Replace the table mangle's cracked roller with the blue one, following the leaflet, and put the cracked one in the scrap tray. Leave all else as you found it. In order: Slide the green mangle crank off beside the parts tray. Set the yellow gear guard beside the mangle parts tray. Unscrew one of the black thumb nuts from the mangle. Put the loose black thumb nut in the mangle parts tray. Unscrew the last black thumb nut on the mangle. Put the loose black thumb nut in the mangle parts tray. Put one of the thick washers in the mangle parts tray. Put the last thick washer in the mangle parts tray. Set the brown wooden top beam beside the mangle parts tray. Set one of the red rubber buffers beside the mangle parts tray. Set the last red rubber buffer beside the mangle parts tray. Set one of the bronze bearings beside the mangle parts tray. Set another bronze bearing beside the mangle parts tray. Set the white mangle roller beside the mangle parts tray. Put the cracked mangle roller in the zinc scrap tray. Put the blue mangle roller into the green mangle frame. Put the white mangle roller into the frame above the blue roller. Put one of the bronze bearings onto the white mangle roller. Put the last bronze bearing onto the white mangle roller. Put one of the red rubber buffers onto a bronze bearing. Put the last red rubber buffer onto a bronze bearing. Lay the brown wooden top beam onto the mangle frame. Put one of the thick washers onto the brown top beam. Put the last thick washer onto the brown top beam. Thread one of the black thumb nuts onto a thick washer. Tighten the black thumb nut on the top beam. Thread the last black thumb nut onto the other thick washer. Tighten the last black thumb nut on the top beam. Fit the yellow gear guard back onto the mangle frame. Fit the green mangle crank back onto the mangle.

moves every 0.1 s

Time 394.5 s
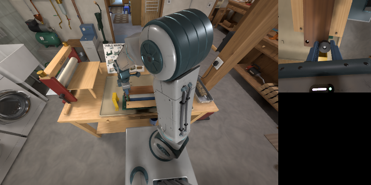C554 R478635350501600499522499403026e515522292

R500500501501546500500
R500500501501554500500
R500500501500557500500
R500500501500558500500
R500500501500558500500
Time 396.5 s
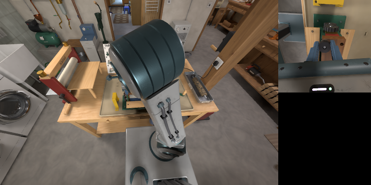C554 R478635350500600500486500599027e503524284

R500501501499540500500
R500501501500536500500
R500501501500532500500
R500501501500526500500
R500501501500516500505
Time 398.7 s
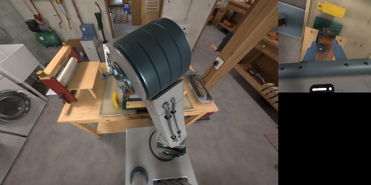C554 R471629350501600500448500585039e504523283

R485495500500453500500
R485496500500453500500
R486498500500452500500
R485500501500452500500
R485502500500452500500
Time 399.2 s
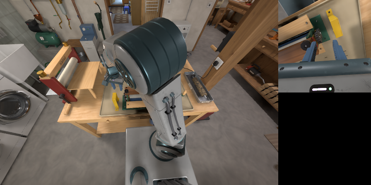C554 R463628350500600500401500516039e504524286

R486505500500452500500
R487507501500452500540
R488508501500452500540
R489509500501452500535
R491511500501452500500e494504507
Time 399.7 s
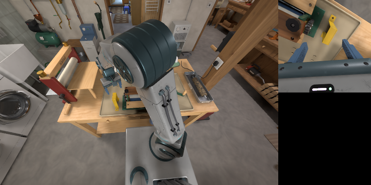C554 R457632350500600501425501434086e502525290

R493513500500453500500
R493514500500453500500
R496514500500453500500
R498514500500453500500
R498511500500463500500
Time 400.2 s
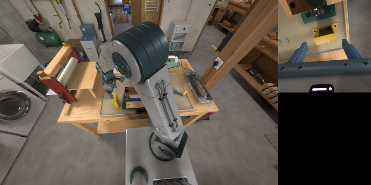C554 R454639350500600500499500400086e500528296

R499506500501481500500
hold
R500499500500500500500
hold
hold
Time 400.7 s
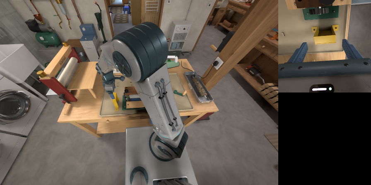C554 R454640351500600500508500400086e500528297

R499511500
R498522500500501500500
R497529500
R498529500500501500500
R499523500
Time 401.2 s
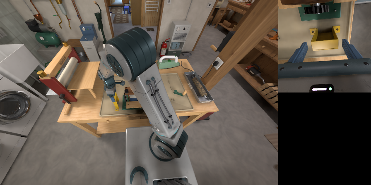C554 R453652351500600500507500400086e495532301

R500516500
R500508500
hold
R500500500
R500500500500500500460
R500500500500500500460
R500499500500500500460
hold
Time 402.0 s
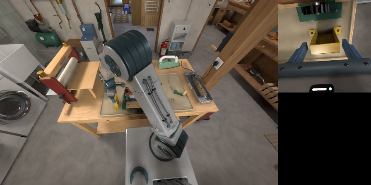C554 R453655351500600500507500400086e493533303

hold
hold
R500500501500500501460
R500500500500500500490
R500499500500500500490
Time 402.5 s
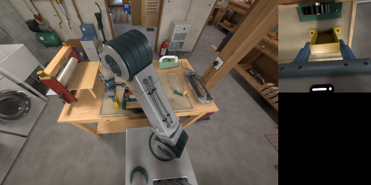C554 R453655351500600500507500400067e493533303

R500491500500500500490
R500481500
R501474500e509491488
R501474500
R500483500
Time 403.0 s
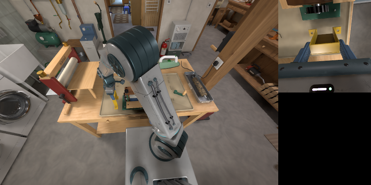C554 R453646351500600500507500400067e497530299

hold
hold
hold
R511500502
R523499505
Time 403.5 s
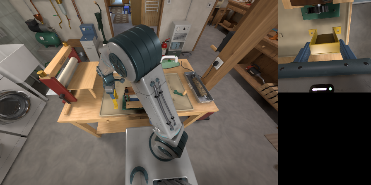C554 R454644351500600500507500400067e499529299

R532499508
R534499508
R531500507
R525499505
R514499503
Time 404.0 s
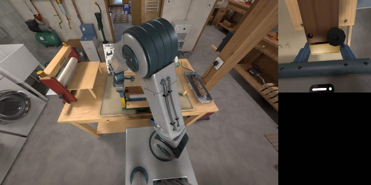C554 R469644354500600500507500400067e506527299

R505500501
hold
hold
R500501500
R499504500
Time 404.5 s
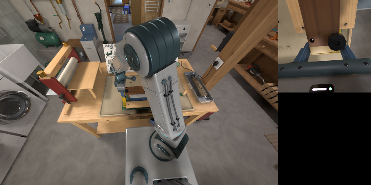C554 R471645355500600500507500400067e506527299

R499507500
R500508500
R501509500
R500509500
R500509500
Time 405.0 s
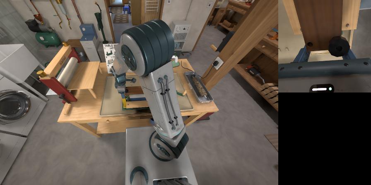C554 R471649355500600500507500400067e504528302

R500507500
R500504500
hold
hold
R500501500500500500514
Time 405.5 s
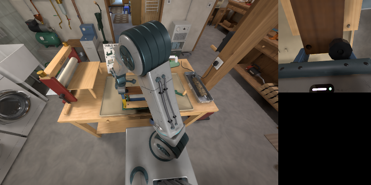C554 R470651355500600500507500400067e503529303

R500501500500500500512
hold
hold
R501492500
R501480500
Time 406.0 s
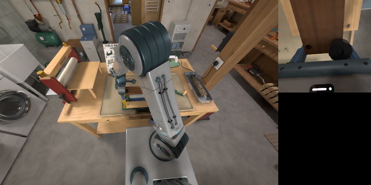C554 R471650355500600500507500400079e504528302

R500467500
R500458500
R501458500
R503465500
R511476503499501498500
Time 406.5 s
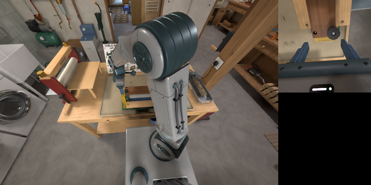C554 R471631355500600500507500400079e512523294

R522486507499503496500
R536492511500504494468
R548494514500505492500
R555495516500506490500e505499500
R557496518500507490500e503500502
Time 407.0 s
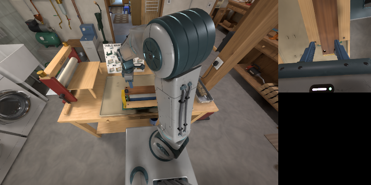C554 R491626361512599499499500400047e516522293

R557496517500506490500
R558496517500506490500
R558497516499506490500
R557498516499506490500
R557500516499506490500
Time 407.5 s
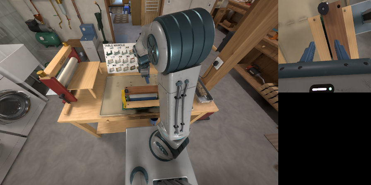C554 R520624369528596496488499401047e518523297

R557502517499506490500
R557506517499507490500
R555511516498506490500
R553518515498506490500e491517532
R549526514498506490500
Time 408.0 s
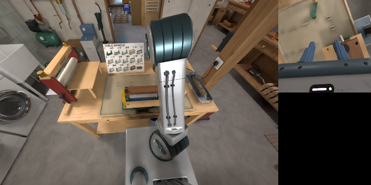C554 R549629378543589489477499403047e517528311

R543533512498506490500
R538540510498506490500
R534545509498506490500
R530548508497506491500
R528549507497506491500
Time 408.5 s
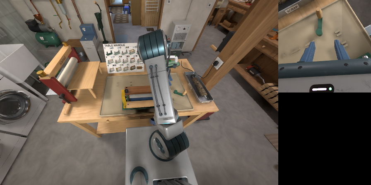C554 R569650383556580479466499406047e512545333

R526549507497506491500
R522544506497505492500
R518535504498504494500
R512522502499502496500
R505509501500501498500
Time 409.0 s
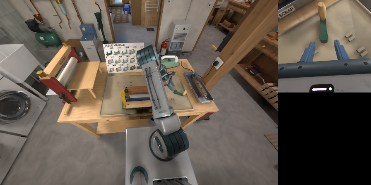C554 R580670385564571470458500409047e511565349

hold
hold
hold
R507507497
R514515494e502511507
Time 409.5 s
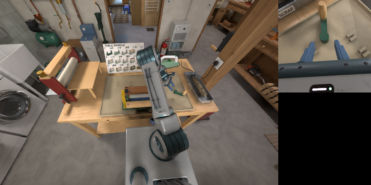C554 R581671385564571470458500409047e511567350

R518519492
R516517493
R513514494
R510510496
R505506498
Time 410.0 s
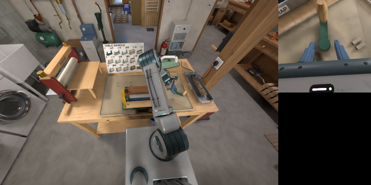C554 R589679382564571470458500409047e513572353

hold
hold
R500499500500500500460
R500499500500501500460
R500500500500500500460
